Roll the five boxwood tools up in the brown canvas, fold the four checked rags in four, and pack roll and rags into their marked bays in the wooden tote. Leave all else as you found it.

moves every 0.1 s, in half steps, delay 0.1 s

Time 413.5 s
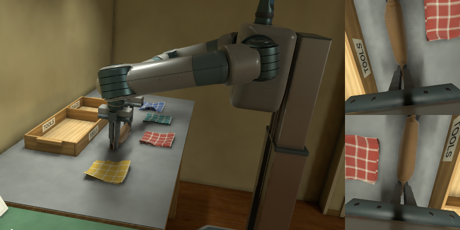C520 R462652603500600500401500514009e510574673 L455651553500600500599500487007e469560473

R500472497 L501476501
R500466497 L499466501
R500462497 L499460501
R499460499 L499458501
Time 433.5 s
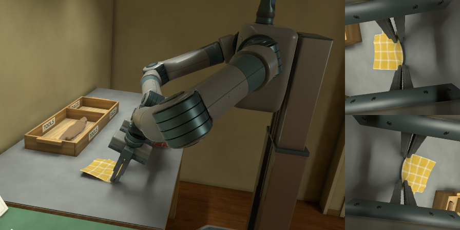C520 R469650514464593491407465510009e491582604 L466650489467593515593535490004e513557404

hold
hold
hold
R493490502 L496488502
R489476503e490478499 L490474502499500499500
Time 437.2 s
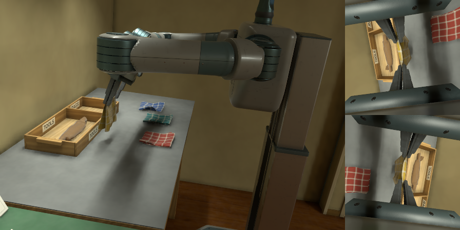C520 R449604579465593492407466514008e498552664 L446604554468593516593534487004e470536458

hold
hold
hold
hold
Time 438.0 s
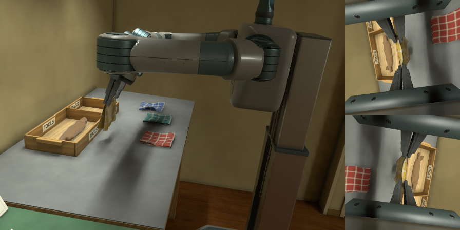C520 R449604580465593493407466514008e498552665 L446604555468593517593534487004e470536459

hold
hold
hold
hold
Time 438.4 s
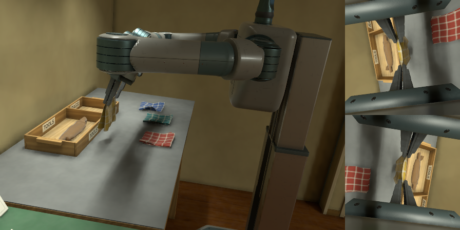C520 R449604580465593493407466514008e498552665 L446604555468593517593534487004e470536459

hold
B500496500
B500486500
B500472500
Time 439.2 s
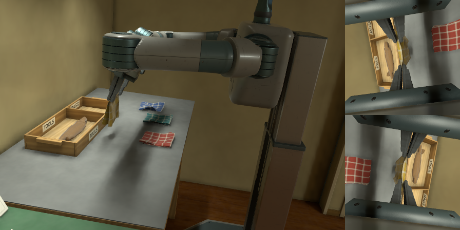C520 R451604594465593493407466514008e500552680 L448604570468593517593534487004e472536474

B500432500
B500433500
B500436500
B500441500
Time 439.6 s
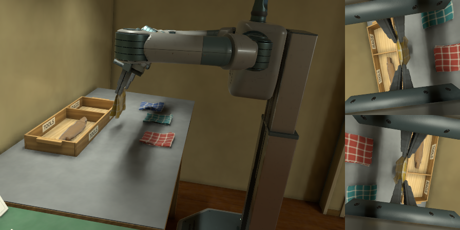C520 R455604622465593493407466514008e503552707 L451604597468593517593534487004e476536501

B500449500
B500459500
B500471500
B500484500
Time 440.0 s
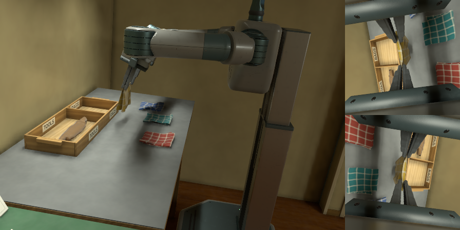C520 R457604642465593492407466514008e506552728 L454604617468593516593534487004e479536522

hold
hold
hold
hold
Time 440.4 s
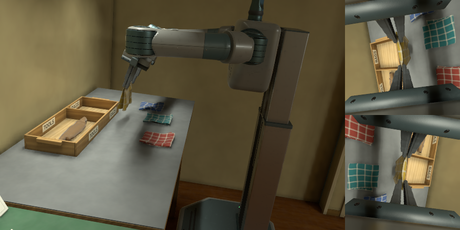C520 R458604647465593493407466514008e507552732 L455604622468593517593534487004e479536526

hold
hold
hold
hold
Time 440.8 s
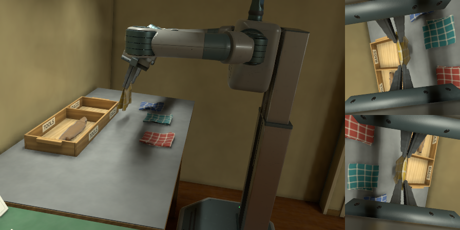C520 R458604647465593493407466514008e507552732 L455604622468593517593534487004e479536526

hold
R479498502 L479498502
R453498505 L453498505
R425498509 L425498509
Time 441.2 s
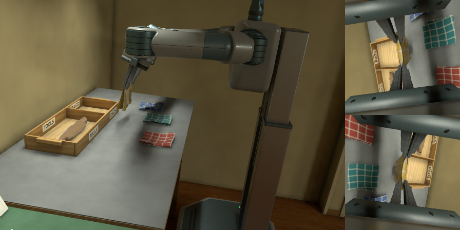C520 R458604647465593493407466513008e507552732 L454604622468593517593534487004e479536526

R405498509 L405498509
R396496511 L394498510
R390496511 L390496511
R389494513 L388496510
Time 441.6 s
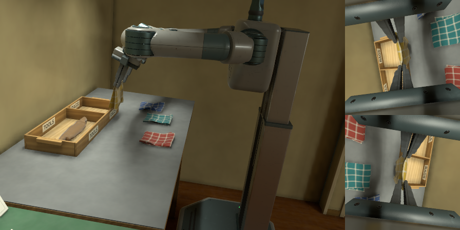C520 R445604648466594493407467513008e505551729 L442604624469594517593533487004e478537529

R389496513 L389496513e488502547
R389496513 L389496513e490504548
R389498513 L387496511e489500555
R389500513 L388500510
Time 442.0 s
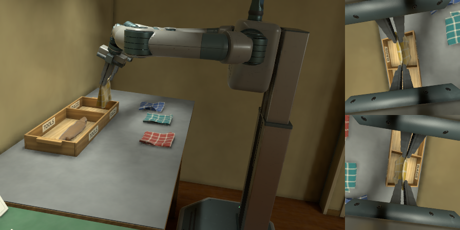C520 R430604650466594493407467513008e502550723 L427604625469594517593533487004e477537535

R393506511 L393506511
R404512511e474498434 L405512509
R421518508502500504500e479498441 L422520509
R438526507 L438526507502500504500
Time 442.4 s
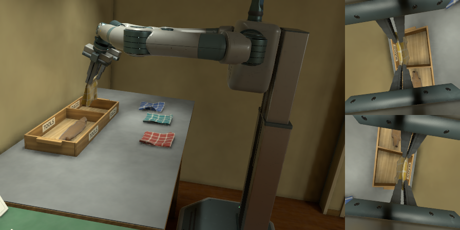C520 R411605652466594492407467514008e498550714 L408605627469594517593533487004e475538544

R451530505 L451532505
R458536507502500504500 L456536505
R462538505 L460538504500500503500
R465542505 L465540505499500504500
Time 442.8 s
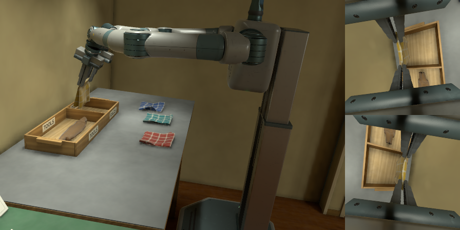C520 R402610653465593493407466513008e496550708 L399610628468593517593534487004e475542550

R470542505502500504500 L470542505500500506500
R482542502500500506500 L482540505500500506500
R493538502500500508500 L493538502502500507500
R507536498499500510500 L508536497502500510500
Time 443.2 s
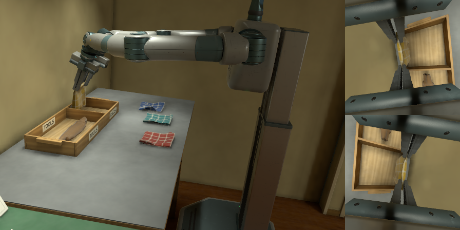C520 R397616654463593493407464513008e495553704 L393616629466593517592536487004e475546555

R521534498500500511500 L520534497502500510500
R531532496502500510500 L530532495500500511500
R538530495502500510500 L538532495502500510500
R541532495502500510500 L544534495502500510500e505518466
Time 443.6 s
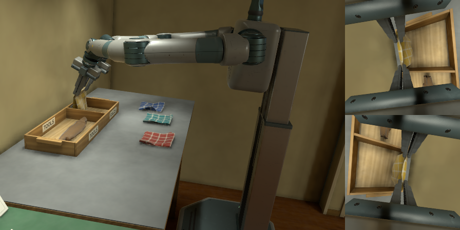C520 R398622654458591494410459513009e497558707 L395622629462591518591541487004e475549552

R544534495500500508500 L544534495502500510500
R545536493500500508500 L544536495502500510500
R547540495500500508500 L547538495
R548542493500500508500 L549542495502502507500
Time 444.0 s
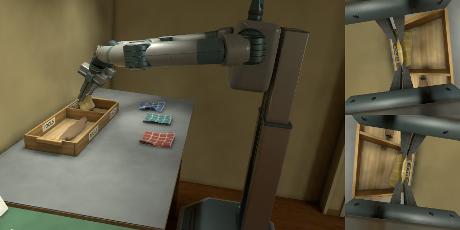C520 R403626653454589494411455513009e500562713 L400627628458589518589545488004e476552545

R547544495502500507500 L548544493502502507500
R548546493502500507500e517530519 L548546493502500507500
R547544495502500507500 L547544495502500507500
R545542493502500507500 L545542493502500507500
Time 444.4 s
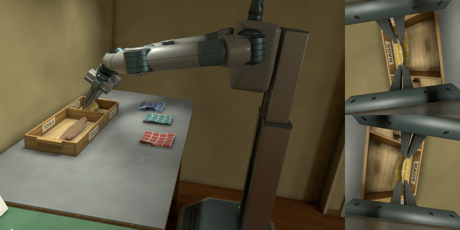C520 R411634652450587495414451512009e503568717 L408634627454587519586549488004e477556540

R542540493 L544540495500500506500
R538536495500500506500 L541536495500500506500
R537534496 L537534493
R534528496 L531528496
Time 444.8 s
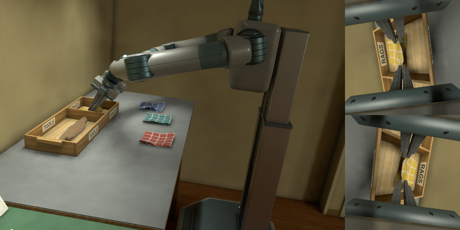C520 R417640651448585495415449512009e506572720 L414641626451585519585551488004e479561537

R528522496 L527524498500500503500
R520516497 L520516500
hold
hold
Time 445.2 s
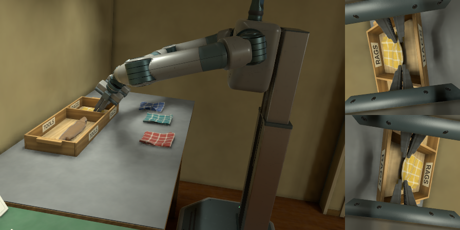C520 R421645650447585495416448512009e508575721 L418645626450584519584553488004e480564536

hold
R503498500
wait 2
R506498500500500497500 L507498498500500497500
R510498498500500494500 L510498498498500493500
R513500498500500489500 L513500498498500487500
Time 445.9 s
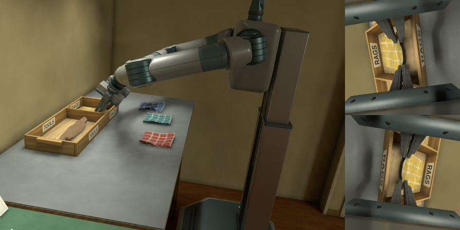C520 R422645650447585495416448512009e508575721 L419645626450584519584553488004e480565536

R516500498498500484500 L516500498498500484500e493484513
R516500498497500483500 L516500498498500484500
R516500498498500484500 L516498498498500484500
hold
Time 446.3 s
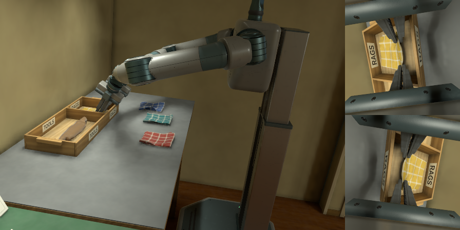C520 R424645650453588495412454512009e507574721 L420646625456588519588547488004e480563536

hold
R504498498
R503498500499500499500
hold
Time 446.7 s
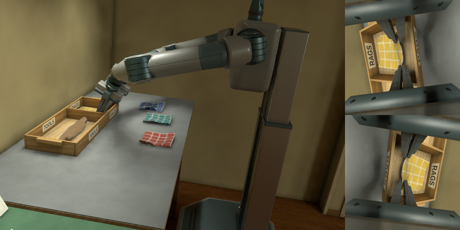C520 R425646650457590494410458513009e506573720 L421646625460590518590542488004e479561537

hold
hold
hold
hold
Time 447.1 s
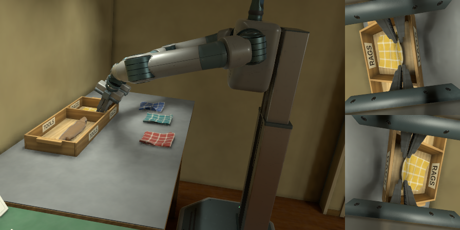C520 R425646650457590494410458513009e507573720 L421646625460590518590542488004e479561537

R500494500500500500510 L500494500500500500510
R499490501500500500511 L500490500500500500516
R497484500 L497484500
R499476499 L500478500
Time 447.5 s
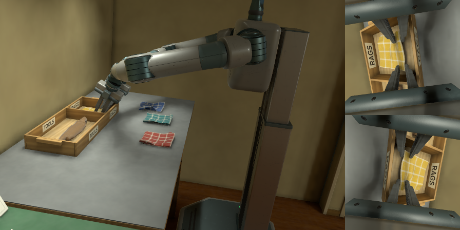C520 R425645650457590494410458513020e506573720 L421645625460590518590542488020e479561537

R504468498500500497500 L504468498500500497500
R510458498 L510460498498500496500
R516452498500500494500 L514452500498500493500
R518448498498500493506 L517450500498500493506
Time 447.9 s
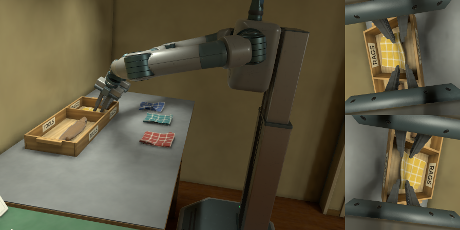C520 R425641650458591494410459513020e506571721 L422641625461590518590541488020e479559536

R523444497498500490500 L521444498498500490500
R525440497498500487506 L525438497498500487505
R530430495498500484500 L530430495498500484500
R531426496498500482504 L532426495498500482504
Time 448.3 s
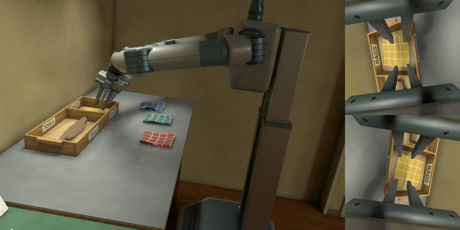C520 R428633649463592493408464513031e505567722 L424633625466593517592536487031e478554536

R532428498498500482500e487454499 L532428495498502482500e492452500
R530436498498500484500e489458500 L531438496497502483500
R523456497 L521454498
R513474498498500493500
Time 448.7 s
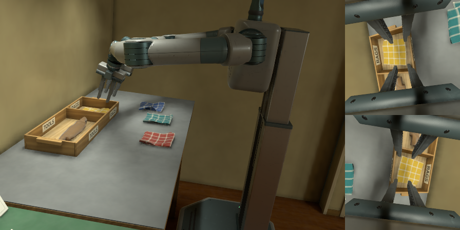C520 R432622649471595492405472514035e503560723 L429623624474595516595528486035e477547535

hold
hold
hold
hold
